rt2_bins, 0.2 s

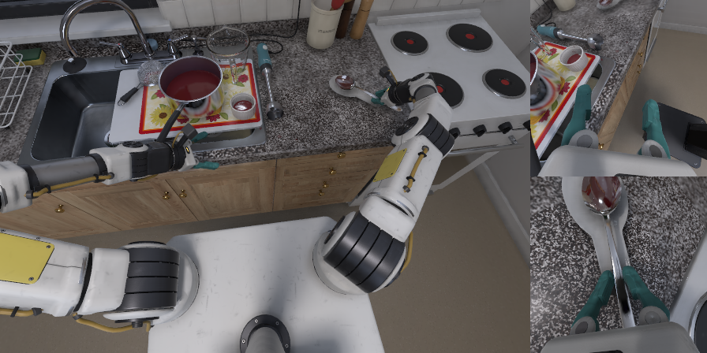R 615 -503 35, 59 17 -79, 68 -63 37, 12. L 380 92 167, 42 -68 -60, -90 -24 -35, 72. Camera 5 -9 733, 44 -6 -89, -13 -99 0

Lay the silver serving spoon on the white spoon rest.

0 128 128 128 128 128 128 177 128 128 128 128 128 128 0
